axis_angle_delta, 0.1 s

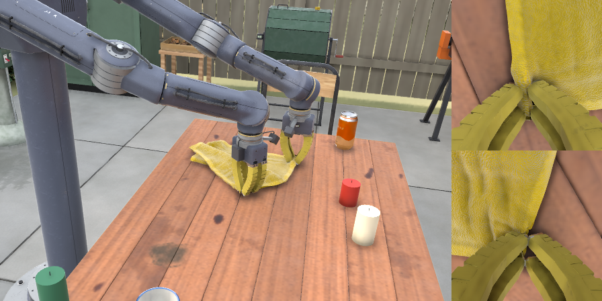R 716 29 751, 2 1 -100, 88 -47 1, 0. L 766 278 750, 1 0 -100, -99 -14 -1, 2. Camera 1113 -926 1370, -40 81 -44, 89 46 4

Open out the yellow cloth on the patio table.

right position: 0.0 0.0 2.4; rotation: 0.40 -0.90 0.19 0.1
left position: 0.0 0.0 2.3; rotation: -0.14 -0.39 0.91 0.1; gripper: 0.2
